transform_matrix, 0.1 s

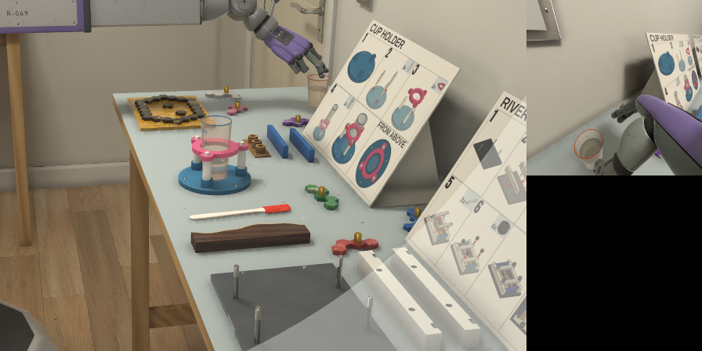R 911 215 108, 42 44 -79, 73 -68 0, 72, tips 15 4 122, 24 91 123, 7 91 123, -9 31 78, -18 33 70. Base. Camera 818 -1889 659, 0 93 -37, 100 2 4
matrix: 0.544 0.729 0.416 0.911 0.579 -0.685 0.442 0.215 0.607 0.000 -0.795 0.108; gripper: 0.072; thumb: 0.015 0.004 0.122; index: 0.024 0.091 0.123; middle: 0.007 0.091 0.123; ring: -0.009 0.031 0.078; little: -0.018 0.033 0.070
base: 0.000 0.000 0.000

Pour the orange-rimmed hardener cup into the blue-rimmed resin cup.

matrix: 0.530 0.723 0.443 0.920 0.557 -0.691 0.460 0.236 0.639 0.003 -0.769 0.105; gripper: 0.073; thumb: 0.015 0.003 0.121; index: 0.024 0.090 0.123; little: -0.018 0.033 0.071
